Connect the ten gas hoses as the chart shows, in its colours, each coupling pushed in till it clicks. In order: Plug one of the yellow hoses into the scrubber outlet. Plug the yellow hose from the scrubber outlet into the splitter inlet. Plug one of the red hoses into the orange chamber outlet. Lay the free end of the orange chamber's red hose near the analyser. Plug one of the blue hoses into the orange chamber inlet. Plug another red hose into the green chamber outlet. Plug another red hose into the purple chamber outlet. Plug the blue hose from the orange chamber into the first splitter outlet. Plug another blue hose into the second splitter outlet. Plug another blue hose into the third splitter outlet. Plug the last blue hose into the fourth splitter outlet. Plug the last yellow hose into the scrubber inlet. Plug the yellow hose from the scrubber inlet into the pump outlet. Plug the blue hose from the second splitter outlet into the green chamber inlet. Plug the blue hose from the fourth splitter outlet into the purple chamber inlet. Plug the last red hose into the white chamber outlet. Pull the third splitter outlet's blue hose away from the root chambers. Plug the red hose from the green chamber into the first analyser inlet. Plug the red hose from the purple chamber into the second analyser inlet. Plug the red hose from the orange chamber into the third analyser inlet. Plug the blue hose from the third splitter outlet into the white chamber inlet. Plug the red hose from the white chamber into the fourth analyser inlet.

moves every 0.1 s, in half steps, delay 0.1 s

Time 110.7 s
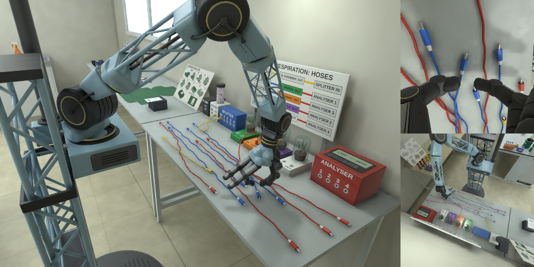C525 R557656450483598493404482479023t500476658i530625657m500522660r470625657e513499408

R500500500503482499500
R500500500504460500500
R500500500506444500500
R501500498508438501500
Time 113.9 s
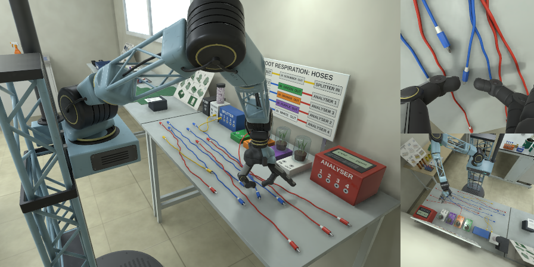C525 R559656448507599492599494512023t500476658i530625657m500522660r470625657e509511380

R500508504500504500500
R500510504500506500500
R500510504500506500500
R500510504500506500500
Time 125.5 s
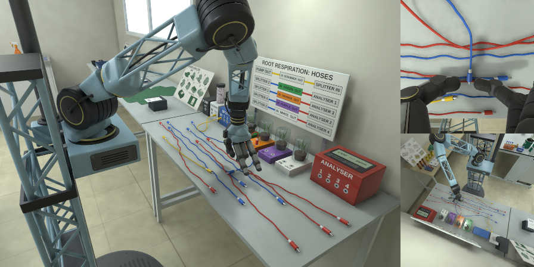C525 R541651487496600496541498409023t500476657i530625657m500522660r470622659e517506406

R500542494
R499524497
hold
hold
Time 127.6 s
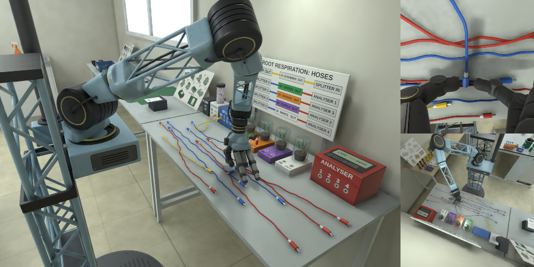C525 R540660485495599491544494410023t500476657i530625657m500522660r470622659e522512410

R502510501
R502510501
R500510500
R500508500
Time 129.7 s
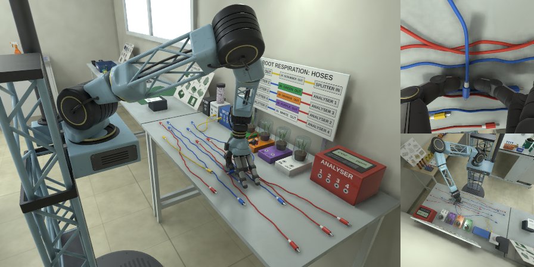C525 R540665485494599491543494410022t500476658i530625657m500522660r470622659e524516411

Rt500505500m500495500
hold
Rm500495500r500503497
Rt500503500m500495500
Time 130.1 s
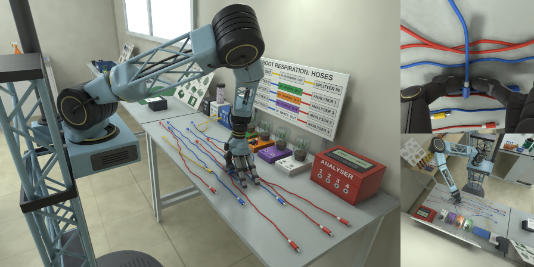C525 R540666485495599491543494410013t500481658i530625657m500517660r470621660e524516411

Rt500503500m500495500
Rt500503500m500495500
Rt500501499i500499500m500497498
Rt500505497i500496503m500490494r500501499
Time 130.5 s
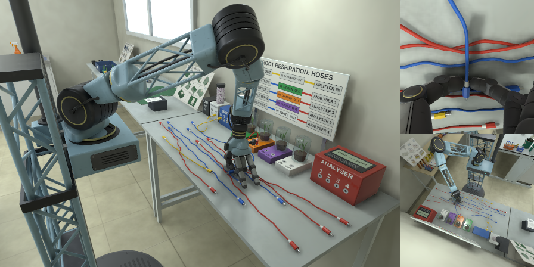C525 R540665485495599491543494410009t500482658i530624657m500514661r470621660e524516411

Rt500509494i500493506m500484489r500497503
Rt500507496i500492506m500488493r500493506
R500496500t500505498i500492506m500493497r500492506
R502492501i500492506r500492506
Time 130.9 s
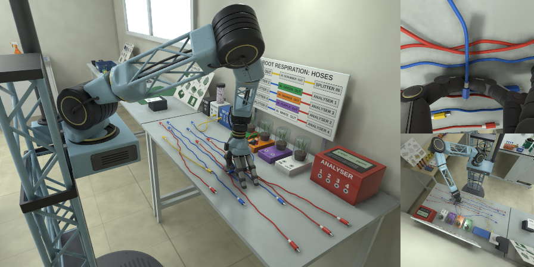C525 R540665485495599491543494410006t500483657i530615664m500512659r470614666e524516411

R509494504i500492505r500494504
R518496509i500492505m500492496r500495503
R526498515i500492505
R530496516i500492505r500496503
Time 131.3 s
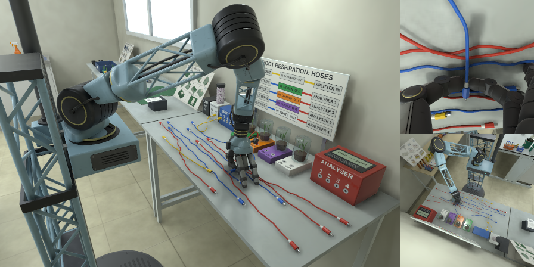C525 R544664487494599491543494410006t500483657i530607670m500512660r470608670e524516412

R526490515t500506497i500492505m500490495r500494503
R520482510t500507497i500492504m500488494r500496502
R510472506t500508496i500493503m500487493r500501499
R503468503t500507497i500495502m500489494
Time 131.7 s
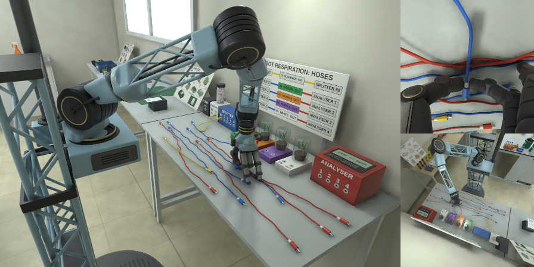C525 R548661489494599491543494410006t500483657i530598675m500512659r470599675e524516413

R500478500t500505498i500496502m500491496
Ri500498501
hold
hold
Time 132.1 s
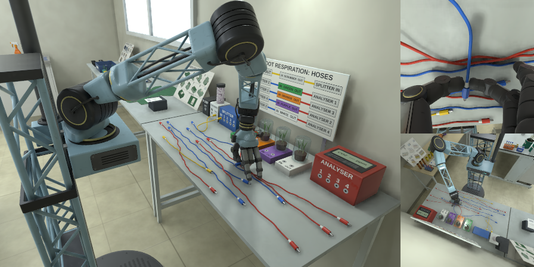C525 R548658489495599491543494410003t500484657i530594676m500510659r470603674e523514412

Rt500505498
hold
R496502505500494500500
R490502509500486500500m500492496
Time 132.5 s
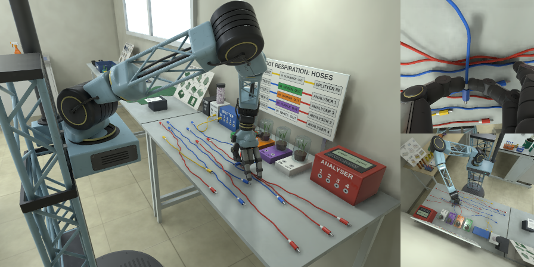C525 R548658489495599491544494411003t500484657i530594676m500510659r470603674e523514412

R483504515500478500500
R480506518500472500500
R477506521500472500500t500506497m500491495
R477506519500472500500t500507497m500489494
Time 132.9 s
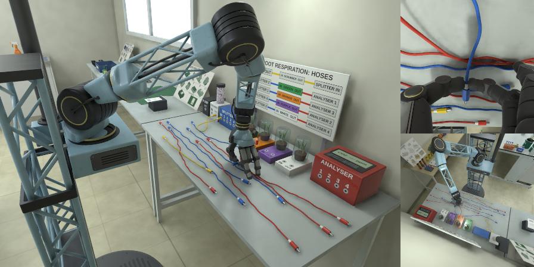C525 R544659493496599490560494420003t500485657i530594676m500510659r470603674e524515415

R481508514502478501500t500508496m500487493
R487512510502486501500t500509496m500485492
R495516507500494500500t500509495m500485491
R498516504i500501500r500504498
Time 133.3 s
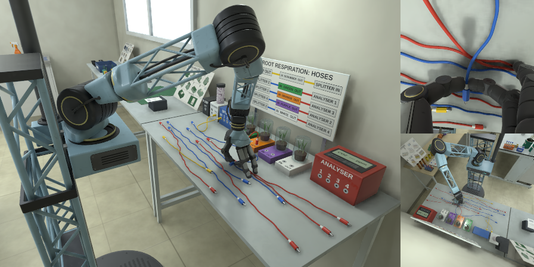C525 R541662495497599490569495428002t500485657i530594676m500510659r470603674e525517417

R499510502t500506497i500507497m500490494r500508495
Rt500498499i500519490m500501498r500516488
R501504498t500492501i500521487m500510500r500512491
Rt500491502i500516489m500511501
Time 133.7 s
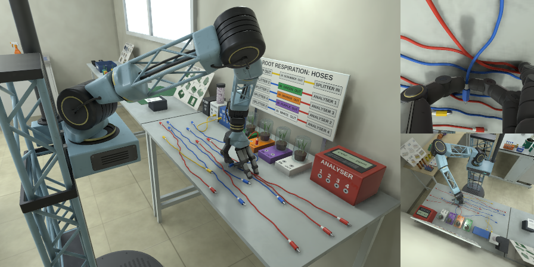C525 R541663495498599490569494428007t500483657i530611668m500513659r470612667e526517418

Rt500492501i500511492m500511501
Rt500496500i500509492m500505501r500506495
Rm500501500
R500500500500498500500
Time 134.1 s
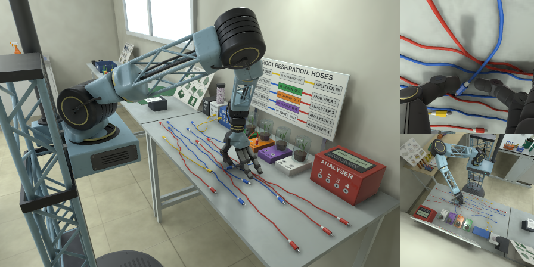C525 R541663495497599490569495428023t500476658i530623658m500522660r470614666e526517418

hold
Rr500505496
hold
Rt500501500r500505496
Rr500505496
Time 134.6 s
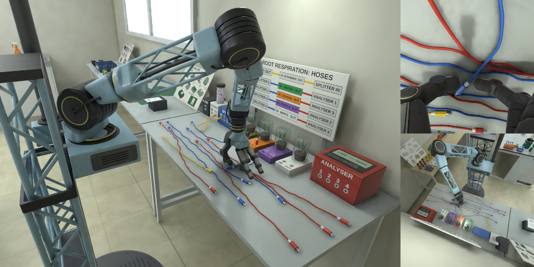C525 R541663495497599490570495428023t500476658i530624657m500522660r470616664e526517418

R500502500r500505496
R500506500r500505496
R500506500r500505495
R500506500
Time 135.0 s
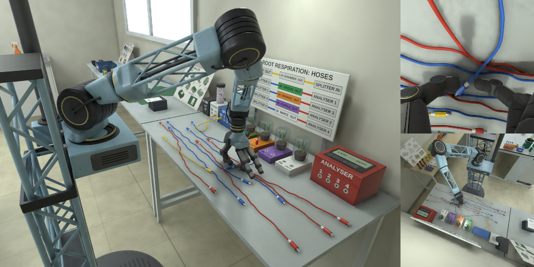C525 R541664495497599490570495428023t500476658i530624657m500522660r470621660e526518418

R500506500r500504496
R500508500r500503497
R500508500r500503497
R498508499
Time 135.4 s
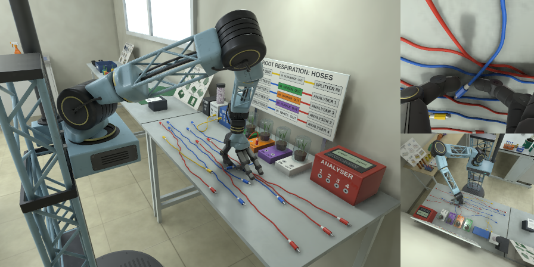C525 R541665495497599490570495428023t500476658i530624657m500522660r470620661e527519418

R500500500r500503497
Rt500499501r500503497
Rr500506495
hold
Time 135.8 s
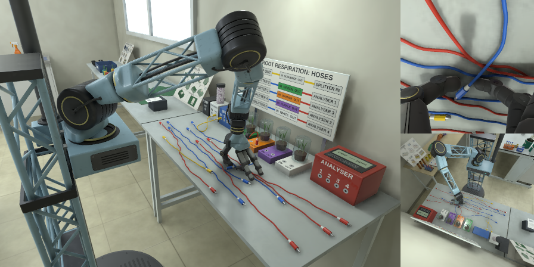C525 R541666496497599490570495428022t500477657i530624657m500522660r470618663e527519418

Rr500508493
Rt500499501r500503497
hold
R499498497500506500500
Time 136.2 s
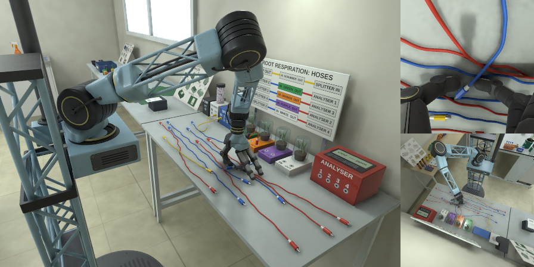C525 R541666495497599490570495428022t500477657i530624657m500522660r470624657e527519418

R499496497498514499500
R499496497496522498500
R500494500496526498500
R501494498494530498500
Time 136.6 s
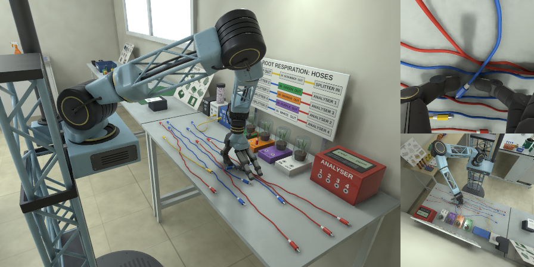C525 R541665495497599489560493421023t500476658i530624657m500522660r470624657e526517420

R499494497494532498500
R499498497495532496500
R499502497495532496500
R499502497496526498500
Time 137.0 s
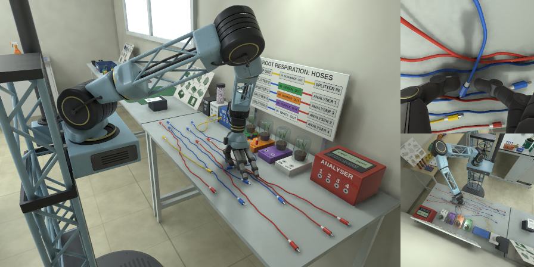C525 R541664494496599486540489409023t500476658i530624657m500522660r470624657e526515423

R498502499498518499500
R500502500498510499500
R500500500
hold
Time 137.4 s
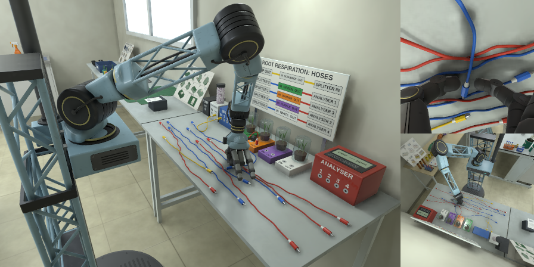C525 R541665494495599485529487405023t500476658i530624657m500522660r470624657e526515424

Rt500501500m500499500
Rt500505500m500496500
Rm500495500
Rt500505500m500495500
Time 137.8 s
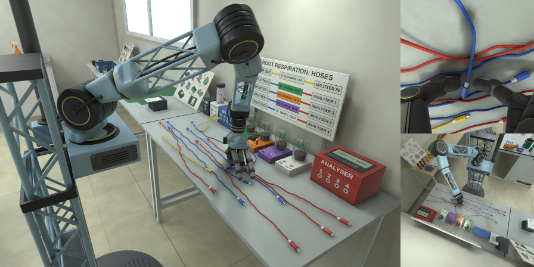C525 R541665494495599485529487405017t500479658i530624657m500519660r470624657e526515424

Rt500504500m500495500
Rt500503500m500495500
Rt500503499m500495500
Rt500504499m500495500
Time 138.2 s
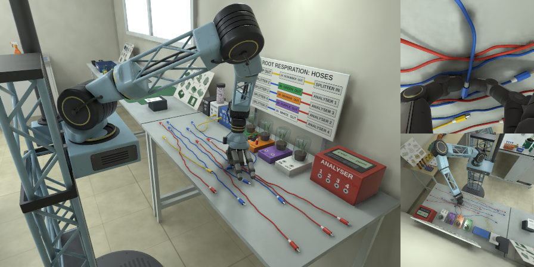C525 R541665494495599485529487405007t500483658i530624657m500513660r470624657e526515424

Rt500504499m500495500
Rt500504500m500495500
Rt500501499m500498498
Rt500503498i500498502m500494497r500497503
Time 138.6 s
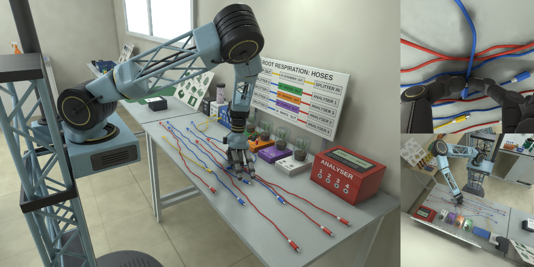C525 R541664494495599485529487405002t500485658i530624657m500510661r470624657e526515424

Ri500497503r500494505
R500498500i500496503
R500494500i500495504
R498488499i500495504r500497502
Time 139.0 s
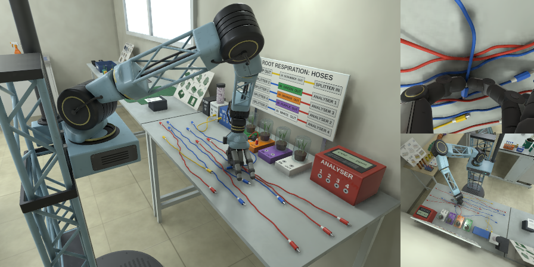C525 R541664494495599485529487405001t500485658i530620660m500510660r470618662e526515424

R498482499r500497502
R500472500i500497503
R500464500
R500472500
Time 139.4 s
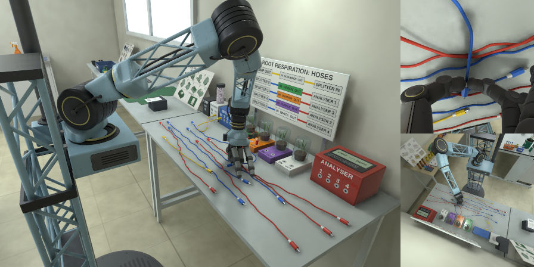C525 R541659494495599485529487405001t500485658i530617664m500510660r470616664e524511423

R500488500
hold
hold
R494492509491494490500
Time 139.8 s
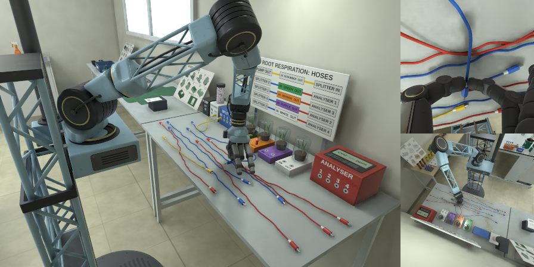C525 R541657494495599485529487405001t500485658i530616664m500510660r470616664e523510423

R491486518483486478500e489466571
R486478529477480467500e487466592
R484476530473476461500e482468609
R483472532472474456500
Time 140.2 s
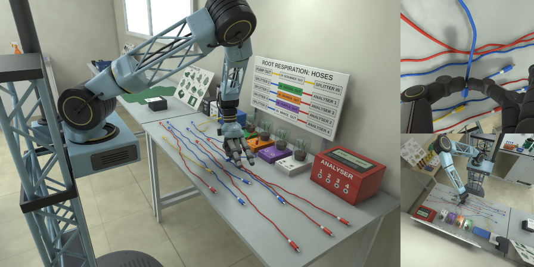C525 R539653498518594471536467413001t500485658i530616664m500510660r470616664e520503440

R479470537476470453500
R477466540480468449500
R477462540486464445500e466488620
R478460545493462443500e470498606
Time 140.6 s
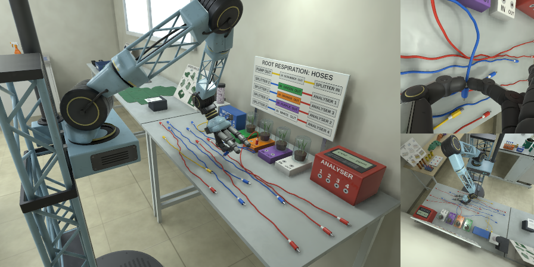C525 R536646506556576467538442428000t500486658i530616664m500508660r470616664e513498465

R482456549504462443500t500503499m500495498e473506593
R492454553515462446500t500504498i500499501m500494497r500498501e479512573
R502456559529464449500i500498501r500497502e492520553
R513460559540468454500t500505498m500493496r500497503e507528531
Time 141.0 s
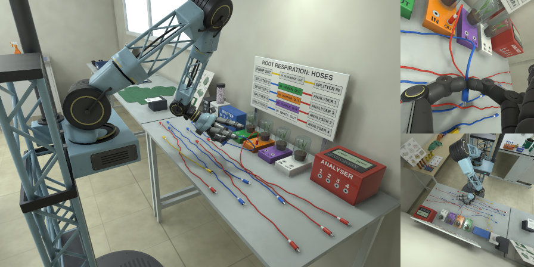C525 R535636517586551492532435431000t500486658i530615665m500508660r470614665e509499479

R525464560550474462500e520536510
R536468555556476469500t500506497i500496502m500491495r500496503
R544472552562478474500i500495503m500490494r500497502
R545480548565480479500t500507496i500495503m500489494
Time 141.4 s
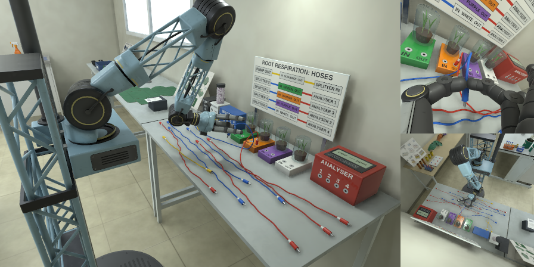C525 R542629530594527522532458415000t500486658i530610667m500508660r470610668e514507479

R547486549565482483500i500496503m500489493r500497501
R550496546557484486500
R554512543541486491500t500508495i500497502m500487492r500496502
R556530538522490494500t500509495i500497502r500496502
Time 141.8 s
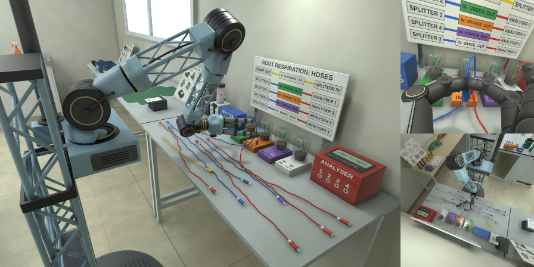C525 R552627540592507538539490408000t500486658i530607670m500508660r470607670e522519475

R553542530510496496500i500496502m500486491r500496503
R550548525
R551550523500498500500t500510494i500496502m500484490r500496502
R552542521
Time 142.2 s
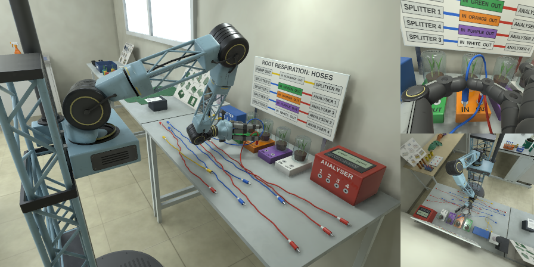C525 R564637546592503540540493409000t500486658i530603672m500508660r470603672e526530477

R546532521t500511493i500496502m500483489r500496502
R535520514t500512493i500496502m500482488r500497502
R519510508
Ri500496502m500481488r500496502
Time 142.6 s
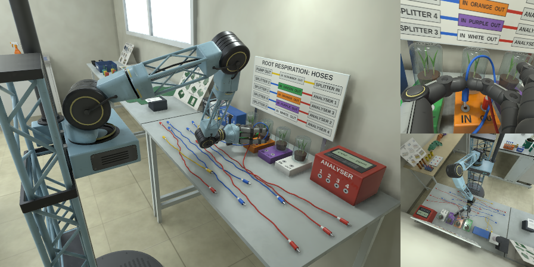C525 R571641549592503540540493409000t500487658i530598674m500508660r470599675e527534478

hold
hold
R501500498
R499502497
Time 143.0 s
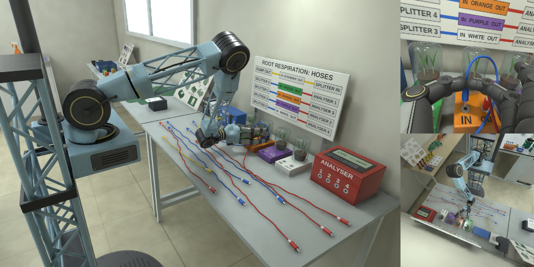C525 R571641549592503540540493409000t500487658i530596676m500508661r470596676e527534477

R498506495
R500508496
R501510498
R504508502
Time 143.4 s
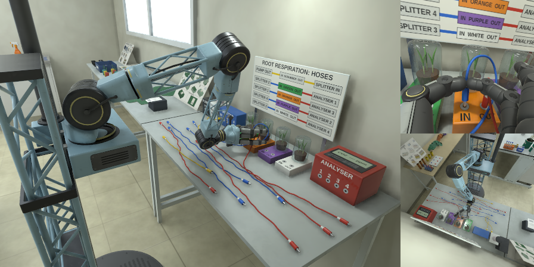C525 R571643549592503540540493409000t500487658i530596676m500508661r470596676e527535477

R506508502
R506508500
R506508500
R506508502
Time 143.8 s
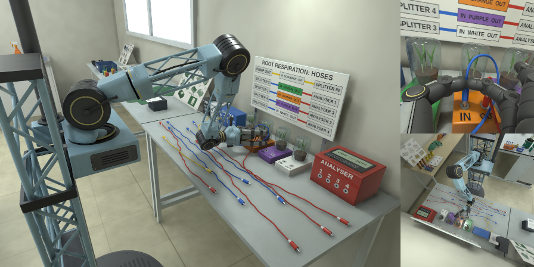C525 R572644549592503540540493409000t500487658i530596676m500508661r470596676e527537478

R506506502
R504504500
R504504500
R504504500
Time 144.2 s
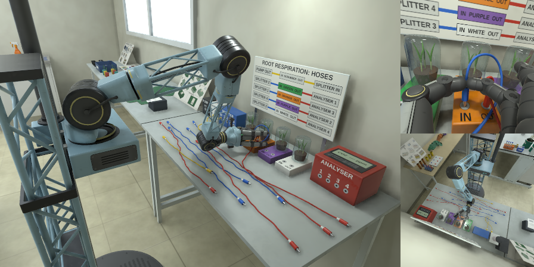C525 R572646549592503540540493409000t500487658i530596676m500508661r470596676e528538478

R506504502
R506504502
R504506500
R504506500
